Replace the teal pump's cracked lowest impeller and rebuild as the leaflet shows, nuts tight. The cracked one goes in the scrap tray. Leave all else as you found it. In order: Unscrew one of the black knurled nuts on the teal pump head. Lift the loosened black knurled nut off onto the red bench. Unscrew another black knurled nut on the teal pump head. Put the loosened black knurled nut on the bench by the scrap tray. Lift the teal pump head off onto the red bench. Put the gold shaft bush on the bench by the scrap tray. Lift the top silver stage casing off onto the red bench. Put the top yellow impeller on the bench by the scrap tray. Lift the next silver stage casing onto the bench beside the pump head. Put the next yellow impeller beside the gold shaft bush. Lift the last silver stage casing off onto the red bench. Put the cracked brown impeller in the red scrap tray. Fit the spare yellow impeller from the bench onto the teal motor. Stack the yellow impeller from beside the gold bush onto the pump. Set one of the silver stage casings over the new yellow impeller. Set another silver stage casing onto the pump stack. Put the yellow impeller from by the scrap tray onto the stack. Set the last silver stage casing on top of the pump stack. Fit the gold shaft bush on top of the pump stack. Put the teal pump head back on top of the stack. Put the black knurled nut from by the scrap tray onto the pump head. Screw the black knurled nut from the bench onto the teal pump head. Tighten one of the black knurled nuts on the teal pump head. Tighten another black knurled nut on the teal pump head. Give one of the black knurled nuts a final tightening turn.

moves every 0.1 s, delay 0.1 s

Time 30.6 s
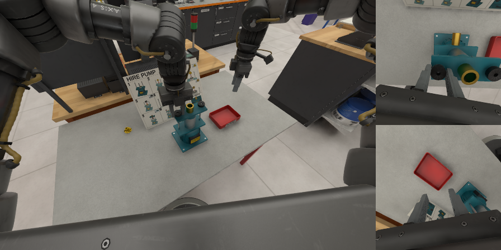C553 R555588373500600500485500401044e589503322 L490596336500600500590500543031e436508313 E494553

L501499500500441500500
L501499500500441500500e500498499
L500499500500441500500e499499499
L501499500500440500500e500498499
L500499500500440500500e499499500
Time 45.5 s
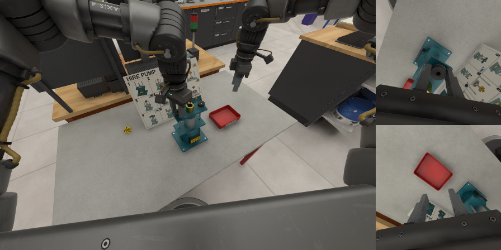C553 R555588373500600500485500401044e589503322 L490594336499600501418499558031e435507313 E494553

L500498500500479499500
L500497500500492500500
hold
hold
hold
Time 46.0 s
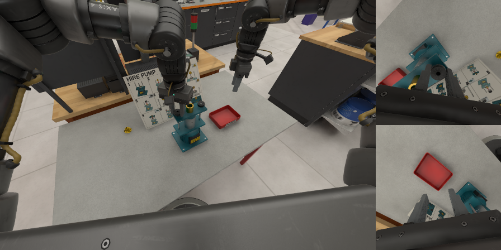C553 R555588373500600500485500401044e588503322 L490594336500600500406500535031e435509314 E494553

R493499496500502500500 L500493500e502490495
R484498491500505500500 L499485499e501481490
R472496484500510500500 L491477496500503500500e493476487
R462495479500515500500 L479474491500505500500
R453495475500519500500 L463478486500507500500
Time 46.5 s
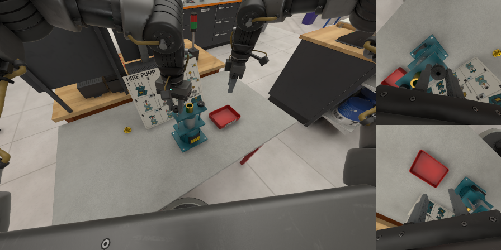C553 R547587368500600500476500403044e586503322 L487588336500600500407500537031e434503310 E494553

R449495474500522500500 L451486482500509500500
R450495474499522500500e473493501 L445496480500511500500
R454495475499521500500e471489498 L444501479499512500500
R462496479500517500500e475491498 L444506479499513500500
R469496483500512501500 L445509479499514501500
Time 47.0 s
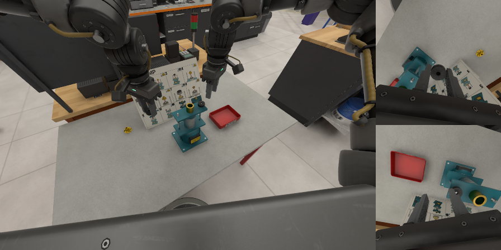C553 R524585356501600500443500418044e575500323 L463583326501600500415500553031e410498303 E494553

R478498488500508501500 L446514480500514501500e451506479
R486499492499505501500 L448519480500514501500
R493500496 L450525481500514500500
R497499499500500500500 L453531482499514500500
L457538484500514500500
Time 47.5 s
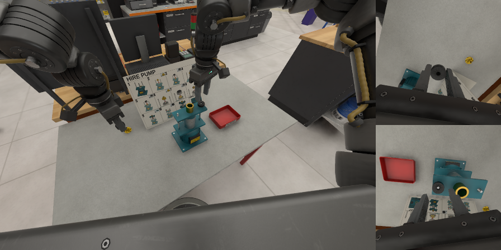C553 R515584351500600499434500425044e569500323 L437593316501600500431500572031e385503293 E494553

L462543486500514501500
L468548488500514501500e475533495
L474551490500513501500e480535498
L480555493500512500500e483542501
L485557495500511500500e487547504
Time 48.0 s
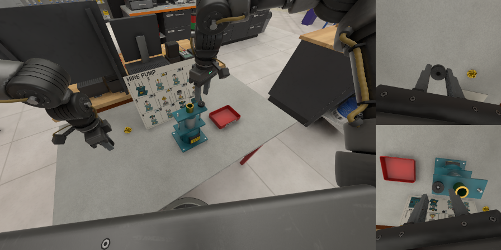C553 R515584351500600500435500424044e568499323 L420616310500600500450500587031e369520289 E494553

L490556496501510500500
L494552497501508500500
L498545499501506500500
R501500499 L500536500
L501526500
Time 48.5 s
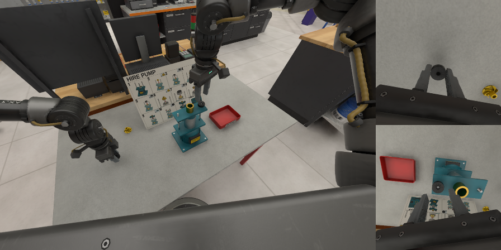C553 R515584351500600500435500424044e569500323 L416643309500600500463500593031e366541292 E494553

L500517500500500500500
L500510500
L500505500500500500514
L501502500
hold
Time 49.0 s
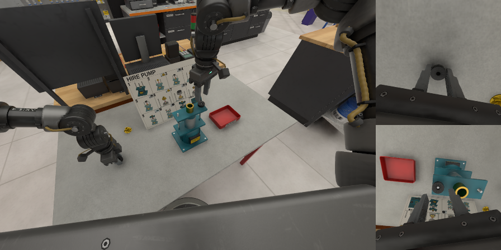C553 R515584351500600500435500424044e569500323 L416649309500600500463500593031e366548293 E494553

hold
hold
hold
R500505500500521500500 L500492500
R501511500500540500500 L500484500e501484500
R502520499500538500500 L504474501e501478500
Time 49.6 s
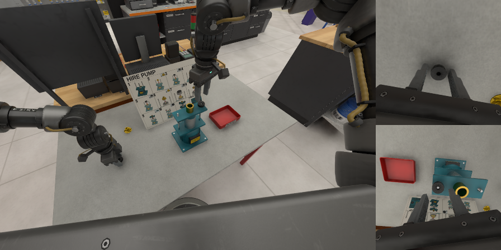C553 R515585351500600500428500431044e569501324 L416649308500600500463500593045e367548293 E494553

R501524499500524500500 L510466501500500500531e504473502
R501522499500511500500 L517459501
R500516500 L523455501
R500509500 L528455501
R501505500500500500475 L531455502
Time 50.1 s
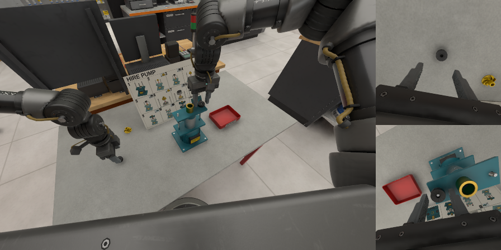C553 R515595351500600500407500464044e570509328 L422631309500600501463500593072e370534295 E494553

R501502500 L532456502
L532457502e527462507
L532457502
L532457503
L531460503
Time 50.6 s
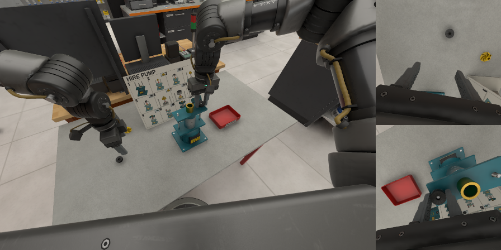C553 R515596351500600500407500464030e570509328 L437609310500600501463499593076e383515299 E494553

L529464502
L524470501
L519476501
L514483501
L510489501
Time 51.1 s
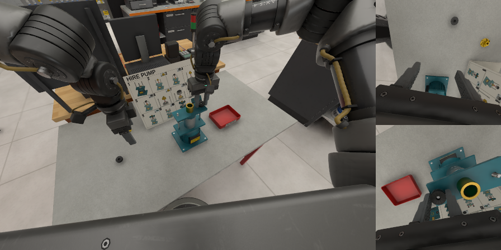C553 R515596351500600500407500464030e570509328 L451592311500600500463500593076e393502299 E494553

L505494501
L501498500
hold
hold
hold
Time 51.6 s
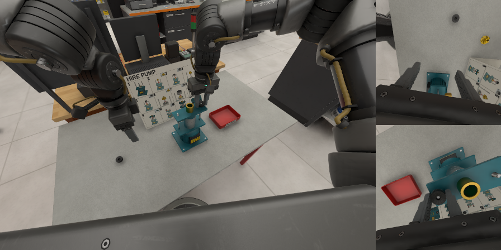C553 R515596351500600500407500464030e570509328 L453589311500600500463500593076e396500299 E494553

R500500500500486500500e499495498
R500500500500471500500
R500500500500456500500
R500500500500446500500e496490495
R500500499500441500500
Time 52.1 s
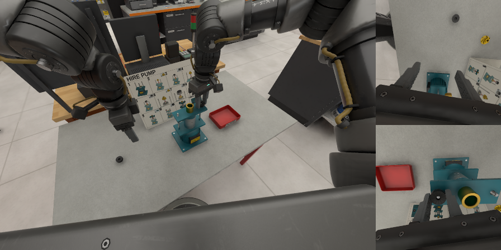C553 R515596351500600500431500427030e569508327 L453589311500600500463500593076e396500299 E494553

R500500499500440500500
R500500499500441500500e495489494
R500500499500441500500
R500500499500440500500
R500500499500440500500e494489494
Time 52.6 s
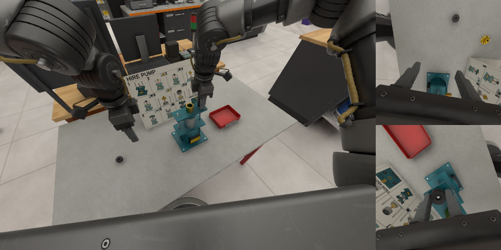C553 R515596351500600500528500404030e567502324 L453589311500600500463500593076e396500299 E494553

R500500499500440500500
R500500499500440500500
R500500500500440500500e498497498
R500500500500440500500
R500500500500440500500e501501501
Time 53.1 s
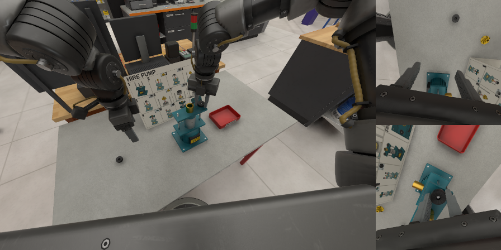C553 R515596351500600500597500475030e565498322 L453589311500600500463500593076e396500299 E494553

R500500500500440500500
R500500500500441500500e502502501
R500500500500441500500
R500500500500440500500e502503501
R500500500500440500500
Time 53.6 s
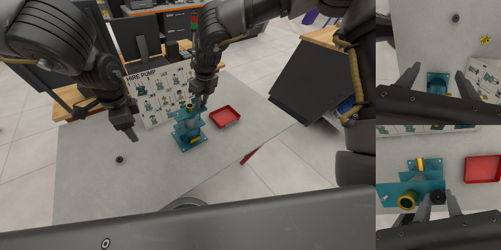C553 R515596351500600500570500571030e565497322 L453589311500600500463500593076e396500299 E494553

R500500500500440500500e501501501
R500500500500440500500
R500500500500441500500e502501501
R500500500500441500500e502502501
R500500500500440500500
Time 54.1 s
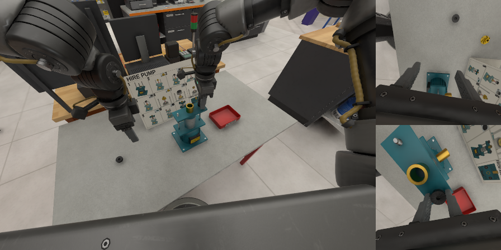C553 R515596351500600500474500596030e565497322 L453589311500600500463500593076e396500299 E494553

R500500500500442500500e500500500
R500500500500449500500
R500500500500461500500
R500500500500477500500
R500500500500491500500
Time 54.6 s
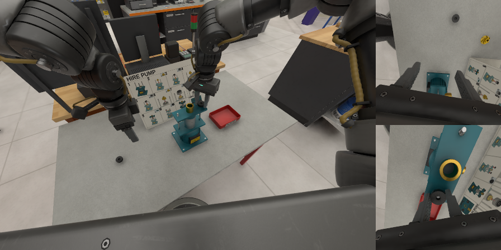C553 R515596351500600500410500544030e564497321 L453589311500600500463500593076e396500299 E494553

hold
hold
R500500500500500500515
R500500500500500500510
hold
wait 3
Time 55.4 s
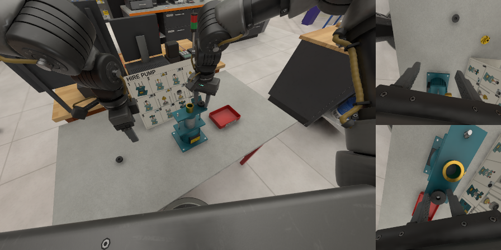C553 R515596351500600500409500540040e564497321 L453589311500600500463500593076e396500299 E494553

R500500500500502500500
R500499499500514500500
R500499499500528500500
R500500499500543500500
R500501500500554500500
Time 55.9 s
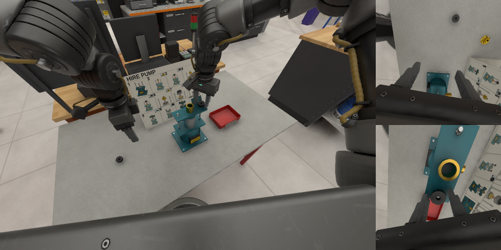C553 R515595351500600500417500556040e565497322 L453589311500600500463500593076e396500299 E494553

R500500500500559500500
R500500500500559500500
R500500500500559500500
R500500500500560500500e504509505
R500500500500560500500
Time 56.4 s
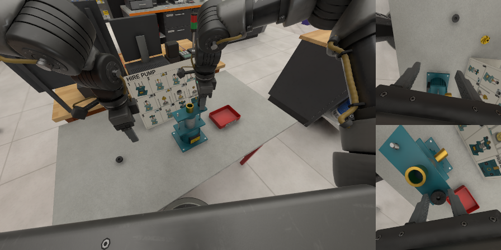C553 R515596351500600500502500600040e568503325 L453589311500600500463500593076e396500299 E494553

R500500500500559500500
R500500500500559500500
R500500500500559500500e502508504
R500500499500559500500e499500500
R500500499500560499500
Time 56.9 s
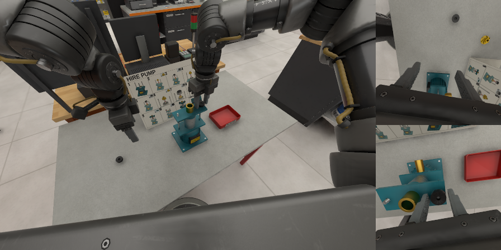C553 R515596351500600500587500549040e570508327 L453589311500600500463500593076e396500299 E494553

R500499499500560499500e499501500
R500500500500559500500e498498499
R500500501500560500500
R500500500500559500500e498497499
R500500500500559500500
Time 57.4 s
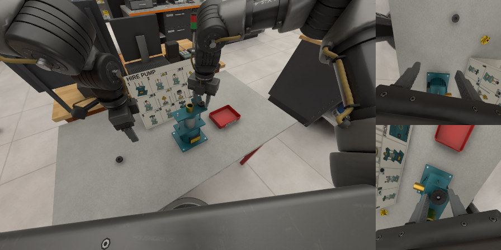C553 R515595351500600500586500449040e570508327 L453589311500600500463500593076e396500299 E494553

R500499499500559500500e500500500
R500500499500560500500e499498499
R500500500500560500500
R500500500500559500500e500500500
R501500500500560500500e500500500
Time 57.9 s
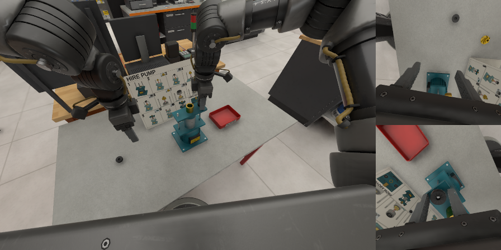C553 R515596351500600500500500400040e569508327 L453589311500600500463500593076e396500299 E494553

R500500500500559500500
R500500499500558500500e500500500
R500500500500551500500e500498499
R500499500500540500500
R500500499500523500500
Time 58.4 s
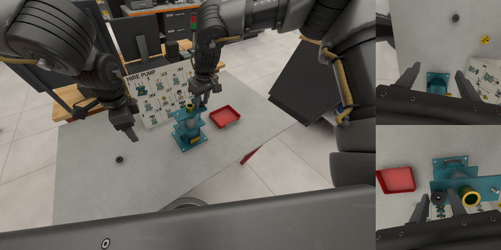C553 R515596351500600500416500446040e569508327 L453589311500600500463500593076e396500299 E494553

R500500500
hold
R500500500500499500479
hold
hold
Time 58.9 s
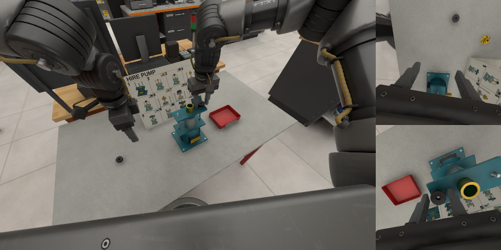C553 R515596351500600500407500464040e570509328 L453589311500600500463500593076e396500299 E494553

hold
R500500500500498501500
R500500500500486501500
R500500500500472500500e498493497
R500500500499457500500
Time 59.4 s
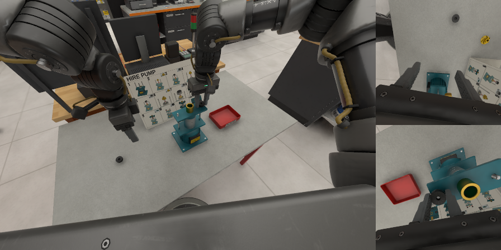C553 R515596351500600500410500457030e570509328 L453589311500600500463500593076e396500299 E494553

R500500500499447500500
R500500500500442500500e495489494
R500500500500440500500
R500500500500440500500
R500500500500440500500
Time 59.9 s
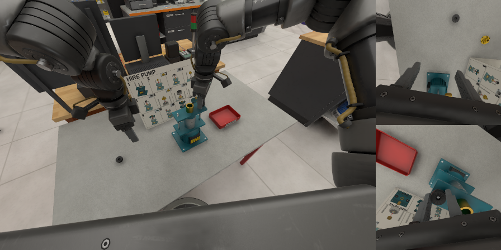C553 R515596351500600500476500403030e568503325 L453589311500600500463500593076e396500299 E494553

R500500500500440500500e494488493
R500500500500440500500
R500500500500441500500
R500500500500441500500
R500500500500440500500e497496498
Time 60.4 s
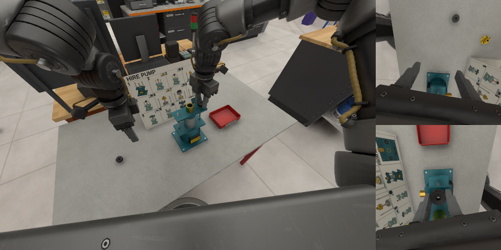C553 R515595351500600500572500431030e565498322 L453589311500600500463500593076e396500299 E494553

R500500500500440500500e500500501
R500500500500440500500e501501501
R500500500500440500500
R500500500500441500500e501500500
R500500500500440500500
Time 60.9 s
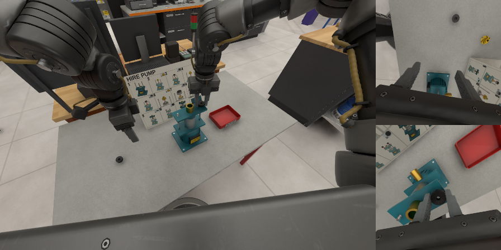C553 R515596351500600500596500527030e565497322 L453589311500600500463500593076e396500299 E494553

R500500500500440500500e502502501
R500500500500441500500
R500500500500440500500e503502501
R500500500500440500500
R500500500500440500500e503503502
